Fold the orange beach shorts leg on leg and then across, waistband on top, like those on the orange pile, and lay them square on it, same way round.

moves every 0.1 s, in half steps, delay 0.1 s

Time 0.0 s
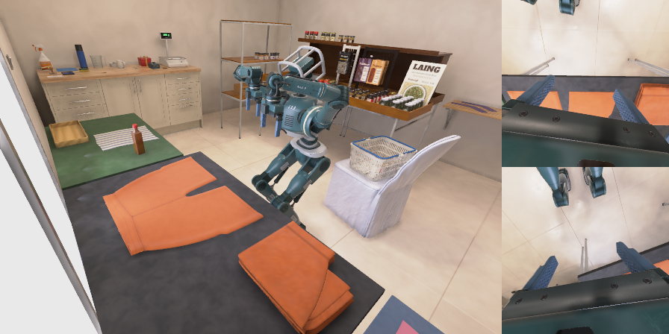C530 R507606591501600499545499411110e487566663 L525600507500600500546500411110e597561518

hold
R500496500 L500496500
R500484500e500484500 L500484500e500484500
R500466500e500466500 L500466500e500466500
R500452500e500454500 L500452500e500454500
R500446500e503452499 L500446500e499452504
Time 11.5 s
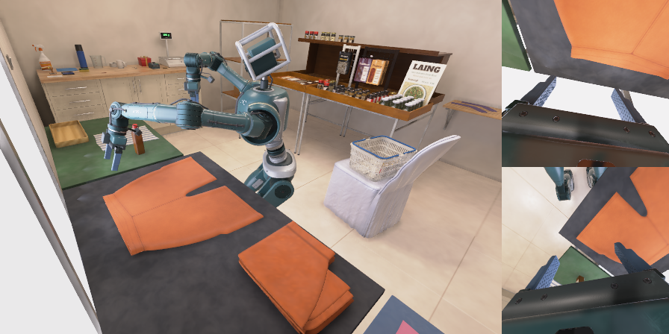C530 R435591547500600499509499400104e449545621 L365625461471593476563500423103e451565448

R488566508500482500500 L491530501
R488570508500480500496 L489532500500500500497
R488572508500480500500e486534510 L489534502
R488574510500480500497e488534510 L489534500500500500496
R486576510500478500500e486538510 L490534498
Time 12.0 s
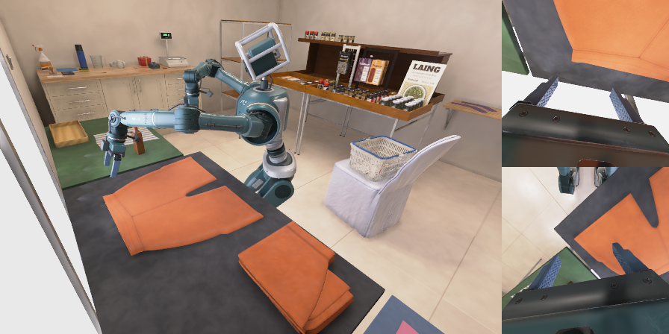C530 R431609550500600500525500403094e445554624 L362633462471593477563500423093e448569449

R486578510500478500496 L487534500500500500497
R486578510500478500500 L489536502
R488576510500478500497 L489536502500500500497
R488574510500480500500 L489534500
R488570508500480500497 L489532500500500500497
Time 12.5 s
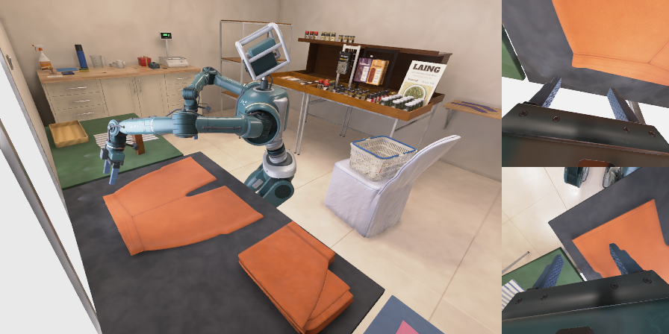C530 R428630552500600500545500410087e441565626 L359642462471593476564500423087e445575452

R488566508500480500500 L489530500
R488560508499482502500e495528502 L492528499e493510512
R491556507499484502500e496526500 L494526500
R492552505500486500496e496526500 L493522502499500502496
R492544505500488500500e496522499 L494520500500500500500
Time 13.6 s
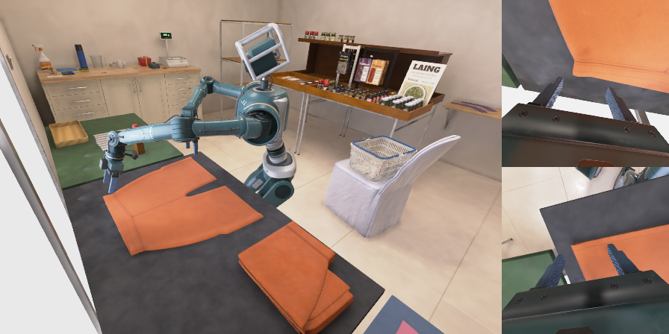C530 R423653555500600500564500423080e438579626 L356653462471593476564500423080e442581457

R496512500500500500493 L496512500501500498492
R494518500 L493518502
R491520501498500499494 L493520502501500496494
R489522500 L493522502501500496500
R487524500498500499494 L491522501501500496494
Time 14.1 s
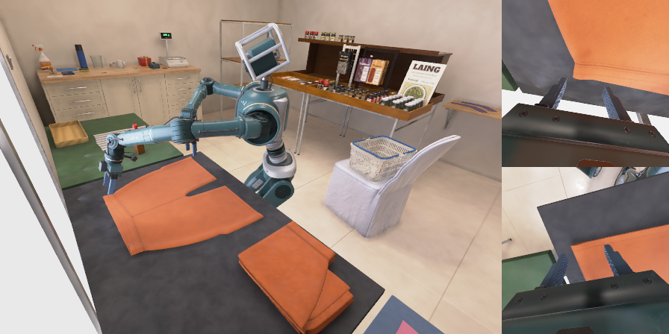C530 R422657555500600500564499423067e438581626 L355656462473593477564499423066e440584459

R487526500 L491524501501500496500
R489526500498500499496 L491526501501500496495
R489522500 L491524501
R491522501501500498496 L491522501501500498497
R491518501 L493516502501500496500
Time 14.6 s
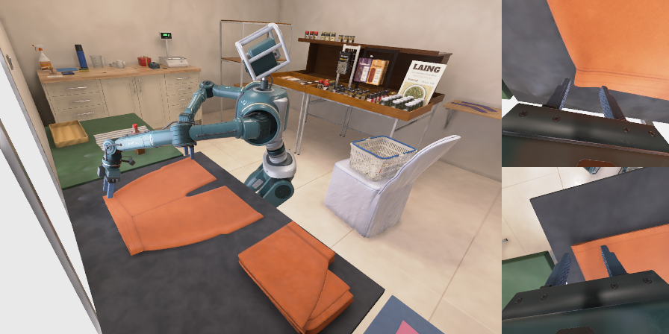C530 R419663555501600498564498423057e438585625 L353662462476595478564498423055e438591466

R494514500498500499500 L496514500
R496508499 L497508501
L498502499
hold
hold
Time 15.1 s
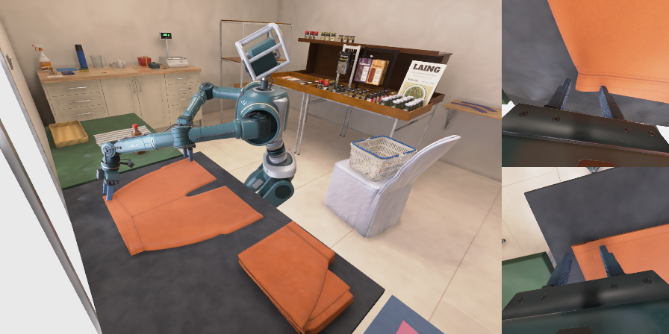C530 R417666555502600498564497423053e438587625 L351665462477595479563498423052e437596472

hold
R500502500 L500502500
R500504500 L500506500
R500506500 L500508500
R500506500 L500508500
R500508500 L500506500
R500508500 L500506500
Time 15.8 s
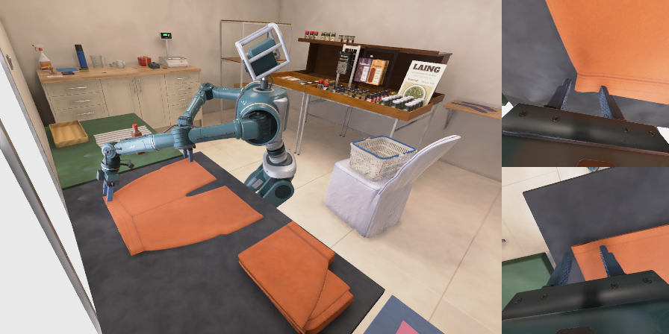C530 R417667555502600498564497423053e437588625 L351667462477595478564498423052e437597472

R500508500 L500506500
L500508500
hold
hold
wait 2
R502508501502502501493 L500508500500500500494
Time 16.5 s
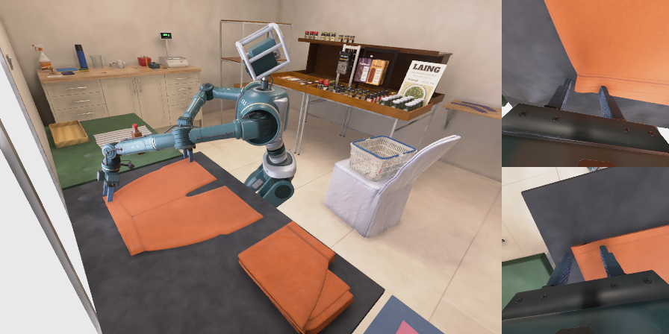C530 R417668555502600497564497423053e437588625 L351667462477595478564497423052e437597473

R503506497 L503508497
R503506497502500501492 L505508493503500499487
R504508495 L504508495
R504508495502500501490 L503508497502500501490
R507506494502500501490 L504508495
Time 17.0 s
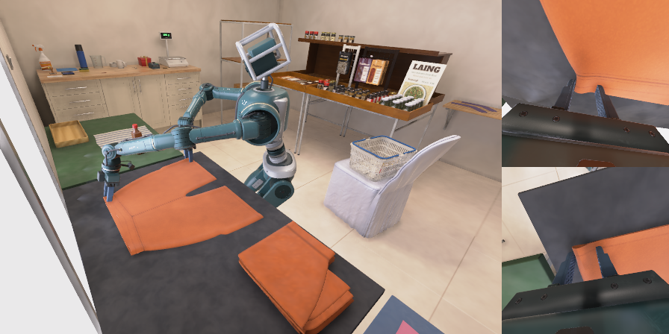C530 R418668554502600497563497423036e437588624 L352667461478595478564497423035e437597471

R503508497502500501494 L504508495500500500494
R503508497 L505508493
R503506497500500500493 L504508495500500500493
R507506494 L505508493
R506508496503500499493 L505508493502500501493
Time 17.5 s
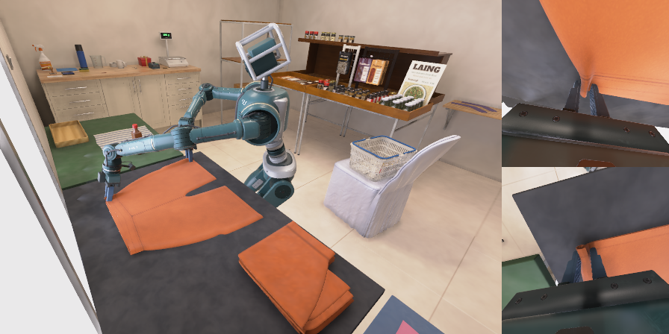C530 R420667553501600497563497423018e437588623 L354667459477595478564497423018e438595467

R507508494 L505508491
R506508496500500500493 L505510493501500498496
R507508494500500500493 L505508491
R503506497 L505508491500500500495
R505508498 L505508491500500500495
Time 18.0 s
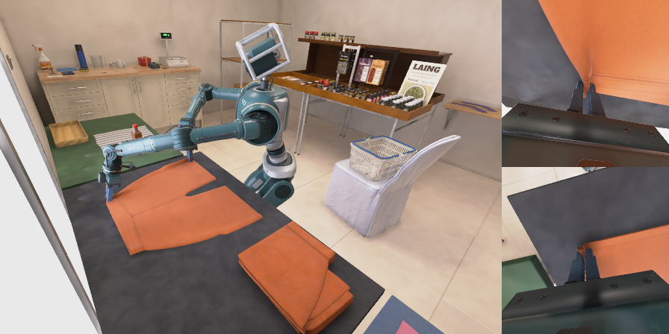C530 R421667551501600498563498423005e437588622 L355667458478595479564498423008e439594465

hold
R503506499
L501510496
R503508499
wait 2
R503500497 L502504494500500500500
R506490496502500501500 L505500493501500503500
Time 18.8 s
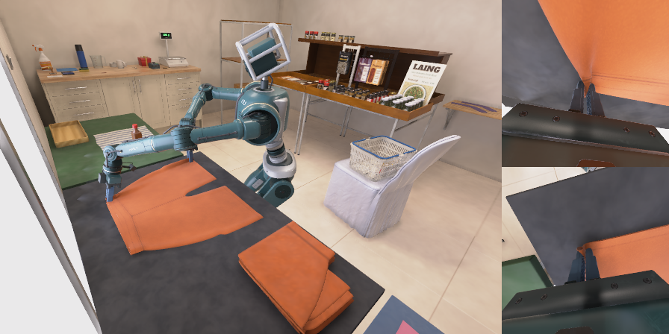C530 R421667551501600498563498423005e437588621 L355667458477595479564498423007e439594463

R507482494504500501500 L505494493500500504500
R507474494506500502500 L505488493502500505500
R505470491505500504500 L502484494502500505500
R508468490505500504500 L504484495502500505500
R509466486505500504500 L504484495502500505500
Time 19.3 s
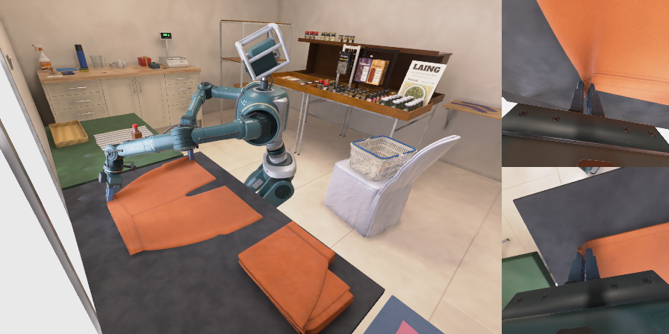C530 R422663549500600501563501423005e436585619 L356665457474595480564501423007e441591458

R511464487506500502500 L504482495504500506500
R510462485505500504500 L505482493504500506500
R513458483505500504500 L505482493504500506500
R515454482507500505500 L505484493505500504500
R516452480507500505500 L505484491505500504500
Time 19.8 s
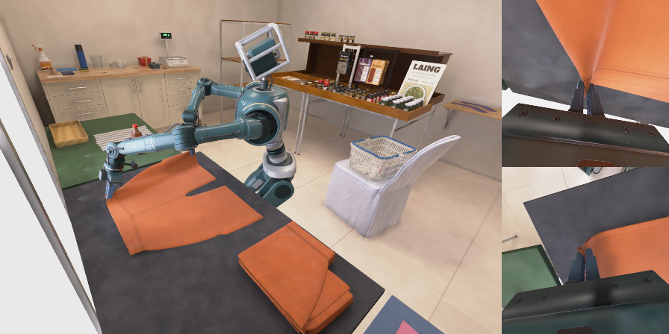C530 R425652545496600506563507423005e436578614 L357660455469594483563507423007e445587451

R517450478505500504500 L505484491507500505500
R519450477505500504500 L505484491507500505500
R522450476505500504500 L507486492507500505500
R523454474507500505500 L507486492505500504500
R521458474507500505500 L508486490505500504500
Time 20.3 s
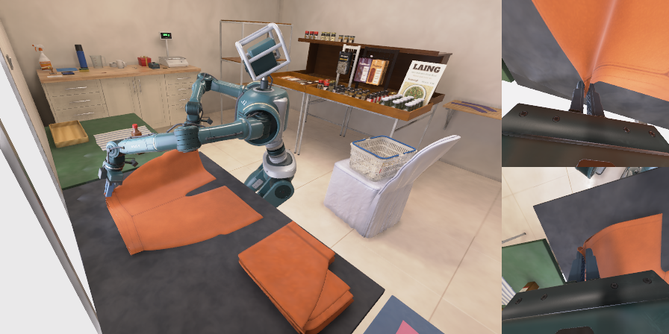C530 R430639539492599511563513423005e437570607 L359656453465593488563514424007e449585445

R521464472505500504500 L507486492505500504500
R523468472503500503500 L505488491505500504500
R523472472505500504500 L505490491505500504500
R524474471505500504500e512476462 L507492492505500504500
R524476471e512478462 L507492492503500503500e511490487
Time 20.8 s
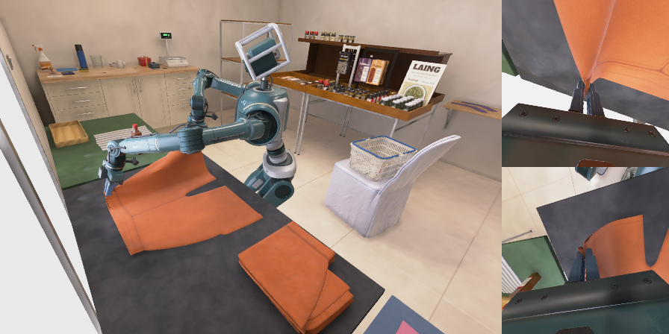C530 R436629532488598515562519424005e439564598 L361652451462592492562519424007e453583440

R523478472503500503500 L505490491503500503500
R523482474503500503500 L505492493503500503500
R521484474504500501500 L505494493504500501500
R517486477504500501500 L505494493504500501500
R517490478 L504494495
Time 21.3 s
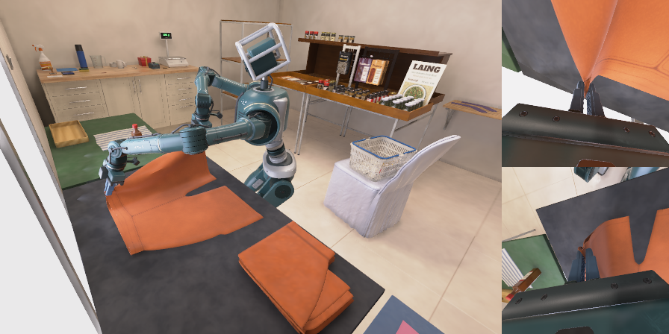C530 R443624524486597519562523425005e442560588 L362650449460591495562523425007e456582437

R515492482501500503500 L503496497501500503500
R511496489
L501500498
hold
hold
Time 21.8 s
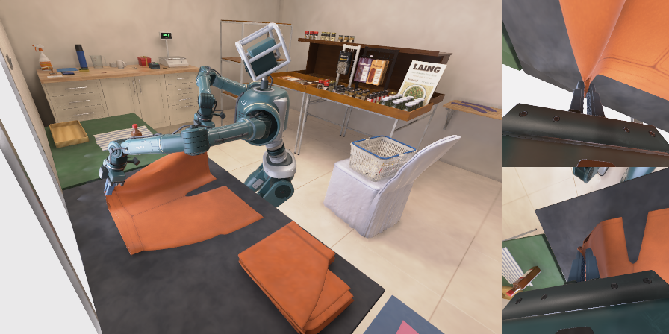C530 R446622520484597520561525425005e444559583 L363649448459591496562525425007e457582435

hold
hold
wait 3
B498502500
B495506500
B490512500
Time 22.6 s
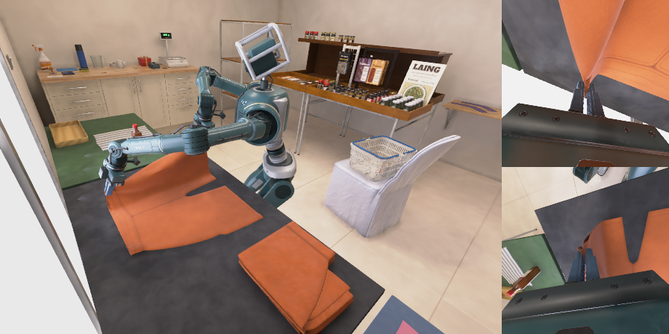C530 R446622520484597520561525425005e444559583 L363650448459591496562525425007e457582435

B484519500
B479525500
B475529500
B473532500
B471534500
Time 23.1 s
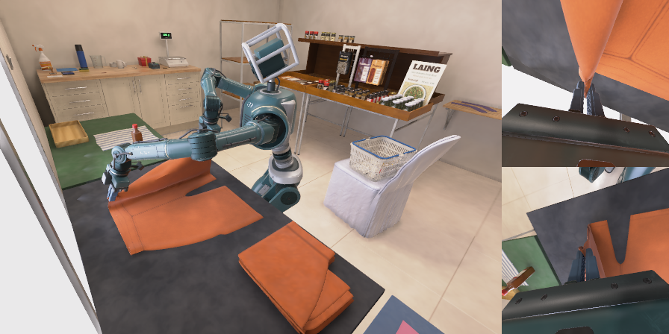C530 R455622510484597520561525425005e452559573 L372649437459591496562525425007e466582425

B470536500
B470536500
B471534500
B474531500
B476528500
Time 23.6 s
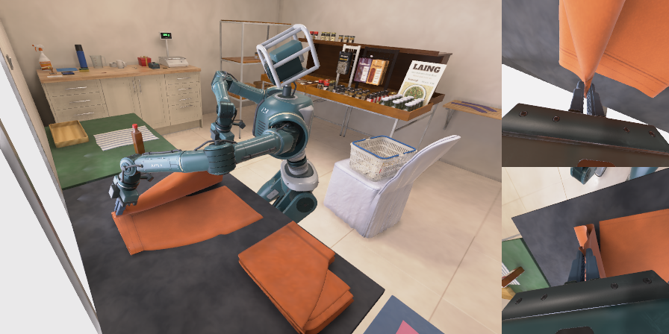C530 R470622491484597520561525425005e468559554 L388649418459591497562525425007e482582406

B480524500
B485518500
B490512500
B495506500
hold
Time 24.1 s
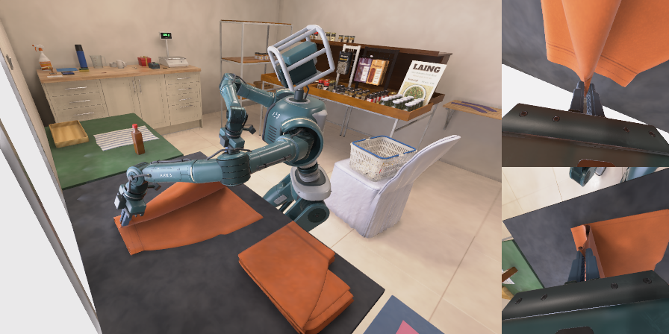C530 R480622480484597520561525425005e478559542 L397649407458591497562525425007e491582394

hold
hold
hold
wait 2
R499500502 L499500502
R496500505 L496500505 B499502500
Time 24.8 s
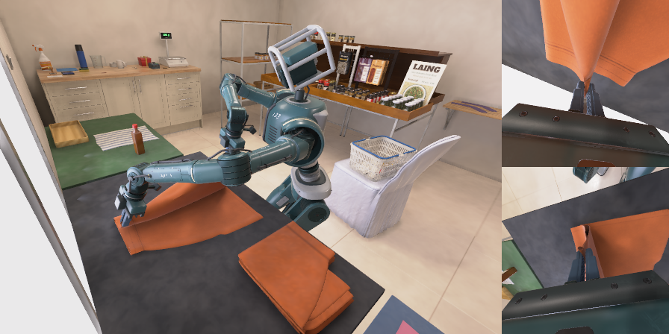C530 R480622479484597520561525425005e478559542 L397649407459591496562525425007e491582394

R493500506 L495500509 B497503500
R493500508 L493500508 B496505500
R493498512 L493500508 B495506500
R491500514 L489500513 B495507500
R488500515 L487500517 B494507500
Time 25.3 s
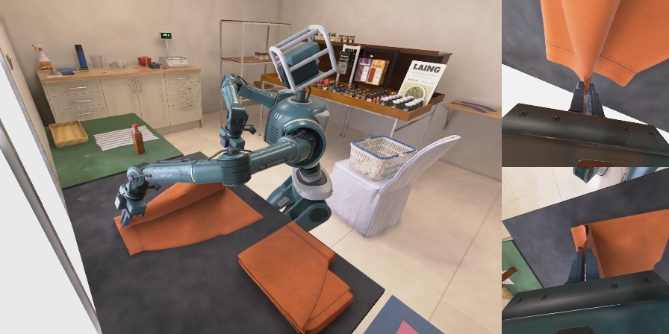C530 R480622479484597520561525425005e479559542 L397649407459591496562525425007e491582393

R485500518 L485498518 B493508500
R484498520 L485500518 B492510500
R484500520 L483500522 B491511500
R481500521 L481500521 B491511500
R480500525 L480498525 B490511500
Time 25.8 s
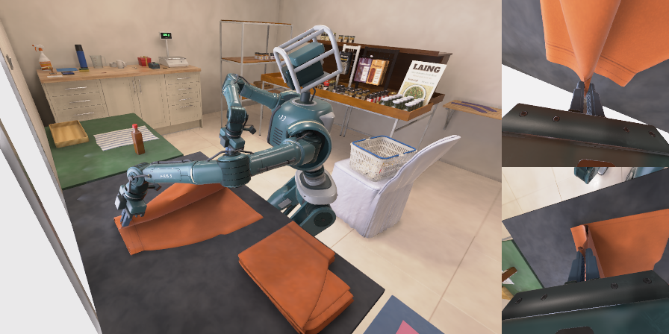C530 R480622479484597520561525425005e481559543 L397650407459591496562525425007e491583393

R479500526 L480498525 B490512500
R480500525 L480500525 B490513499
R480500525 L477500526 B490513499
R479500526 L477500526 B489513500
R479498528 L479500526 B489513500
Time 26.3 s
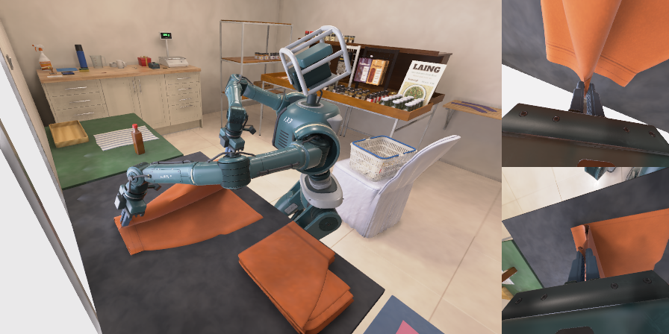C530 R480622479484597520561525425005e486559543 L397650407459591497561525425007e491584394

R480498525 L480500525 B489513500
R480500525 L477500526 B490513500
R479500526 L477500526 B490513500
R480500525 L480500525 B490512500
R481500523 L483500523 B490511500
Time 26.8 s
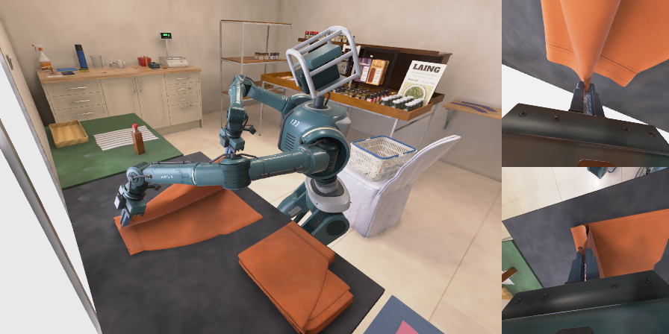C530 R480622479484597520561525425005e491560543 L397649407459591497562525425007e492586395

R483500522 L483498522 B491511500
R484500520 L484498520 B492510500
R485500518 L485500518 B492510500
R485498518 L485500516 B493509500
R488498515 L488500515 B494507500
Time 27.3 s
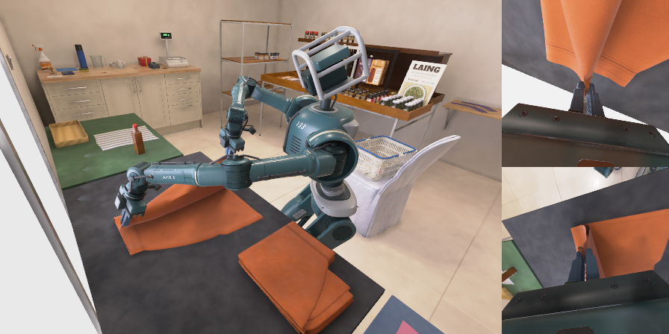C530 R480622479484597520561525425005e495560543 L397649407459591496562525425007e493588398

R489500513 L489502513 B495506500
R492500510 L491500512 B496505500
R495500507 L493498508 B497504500
R496500505 L496500505 B497503500
L497500503
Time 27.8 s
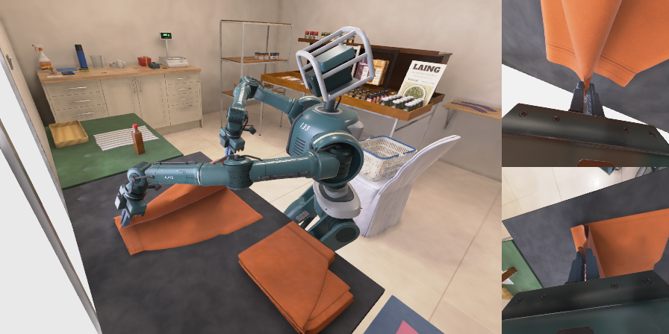C530 R480622479484597520561525425005e498561543 L397649407459591496562525425007e494590402

hold
hold
hold
hold
hold
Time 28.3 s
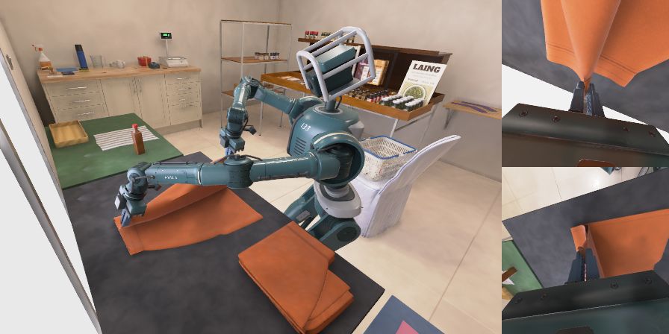C530 R480622479484597520561525425005e498561543 L397649407459591496562525425007e494590402

hold
hold
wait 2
R507504494 L501500498502500501500
R512508485501500503500 L501502496503500503500
R517510478500500504500 L501502496503500503500
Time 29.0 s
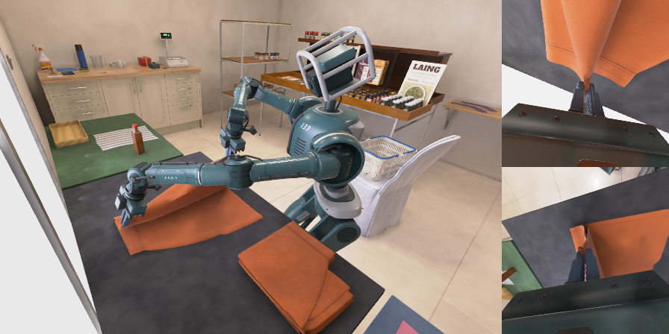C530 R481623478484597520561525425005e498561542 L397650407458591497561526425007e494590402

R520512475500498504500 L503502497503500503500
R522514476500498504500 L503504497505500504500
R523516474500498504500 L505504493505500504500
R523518472500500506500 L504506495507502505500
R523522472500500506500 L504506495507500505500
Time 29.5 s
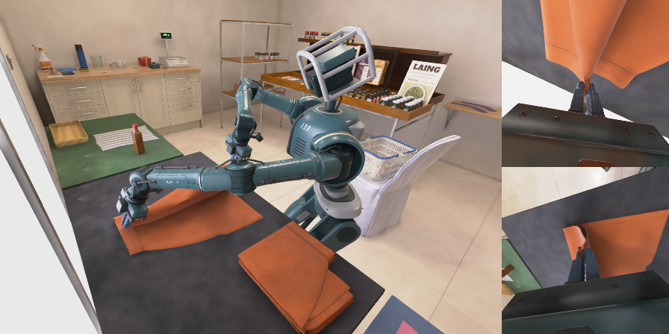C530 R485626472480596520561528426005e498561536 L398650406456590500561530426007e496590395

R526524471500498504500 L505508493507500505500
R527526469502498505500 L505508493507500505500
R527528469502498507500 L505510493507500505500
R525530469500498506500 L505510493507500505500
R525534469500498506500 L505512493506500507500
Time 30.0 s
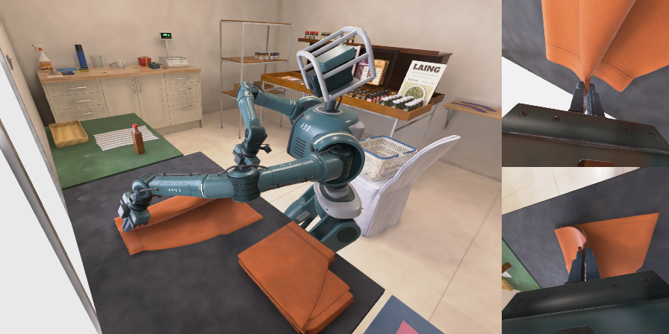C530 R493634464474594521560533427005e497563526 L399653404451587506559538428007e499591389

R527536469500498506500 L505512493508500507500
R527538469500498506500 L505514493508500507500
R524540471500498506500 L505514491508500507500
R521542472502498507500 L505516493507500505500
R521542474502498507500 L505514493507500505500
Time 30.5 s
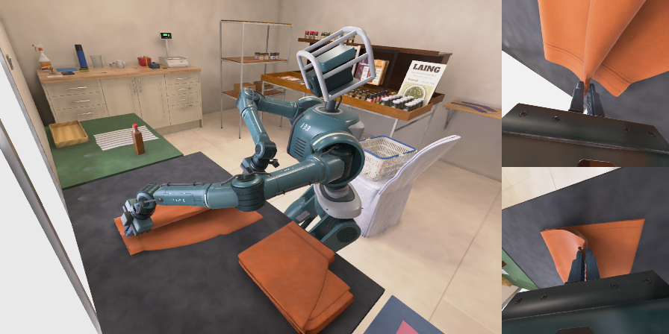C530 R499644456468592521559537428005e498568514 L401656402446583512556546431007e502593382

R519540477 L505514493506500507500
R518538481500498504500 L505514493506500507500
R515536482500498504500 L504514495507500505500
R515534484500498504500e505530474 L504512495507500505500
R512530485500500504500e500544483 L504512495507500505500
